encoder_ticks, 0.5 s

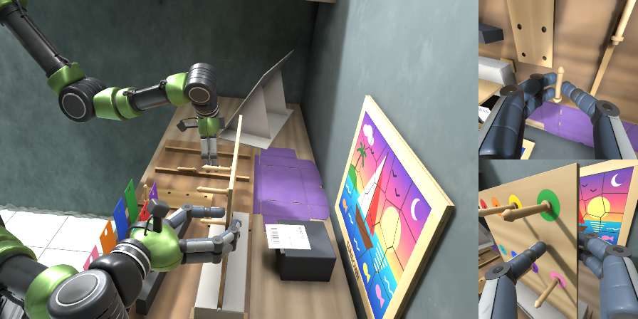R joints 41 20 87 94 -105 17, 636 -394 228, 91 41 0, 41 -91 0, 30, tips 0 -25 145, 12 23 147, -12 23 147. L joints -23 35 78 -28 -109 -85, 652 -1 94, 10 -28 -95, 20 95 -25, 4, tips 0 11 145, 12 -9 147, -12 -10 146. Torso joints 586. Base. Camera 565 -845 614, 16 85 -50, 99 -13 9
2513,2274,3037,3123,857,2247,30,0,-25,145,12,23,147,-12,23,147,1787,2450,2941,1730,811,1079,4,0,11,145,12,-9,147,-12,-10,146,586,0,0,2048

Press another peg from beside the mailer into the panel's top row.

2513,2274,3038,3123,857,2247,30,0,-25,145,12,23,147,-12,23,147,1789,2504,2957,2127,807,1238,0,0,5,142,12,-4,145,-12,-5,145,586,0,0,2048
